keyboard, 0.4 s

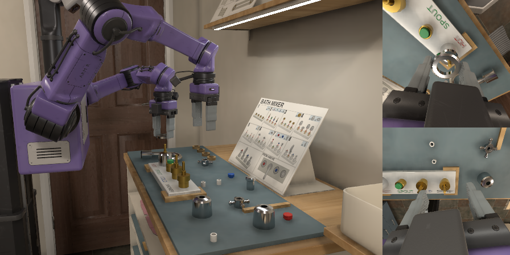R 36 169 1011, 0 100 1, 45 1 -89, 72. L -104 237 1218, -1 100 1, -80 -1 60, 53. Base. Camera 395, 0 17 98, 100 1 0

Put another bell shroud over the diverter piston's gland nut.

R> d52 f37 s86 L> d14 f46 s31 q2 x10
